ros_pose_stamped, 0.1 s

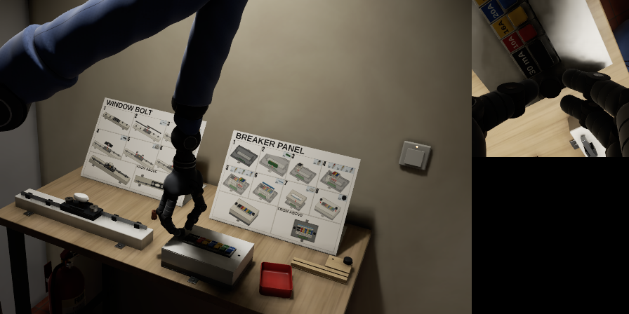R 207 -644 99, 1 -1 -100, -44 90 -1, 23, tips 0 -24 176, 15 21 178, -15 22 178. Base. Camera -966 -582 829, 90 -15 -40, -12 -99 9
pose: {position: {x: 0.2072, y: -0.6439, z: 0.0994}, orientation: {x: -0.228, y: 0.974, z: -0.003, w: 0.003}}
gripper: {position: 0.0229}
thumb: {thumb_x: 0.0000, thumb_y: -0.0237, thumb_z: 0.1764}
index: {index_x: 0.0152, index_y: 0.0215, index_z: 0.1776}
middle: {middle_x: -0.0152, middle_y: 0.0220, middle_z: 0.1779}
base: {forward: 0.0000, left: 0.0000, turn_left: 0.000}

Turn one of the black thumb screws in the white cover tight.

pose: {position: {x: 0.2068, y: -0.6425, z: 0.1074}, orientation: {x: -0.228, y: 0.974, z: 0.000, w: 0.006}}
gripper: {position: 0.0244}
index: {index_x: 0.0152, index_y: 0.0223, index_z: 0.1775}
middle: {middle_x: -0.0152, middle_y: 0.0231, middle_z: 0.1779}
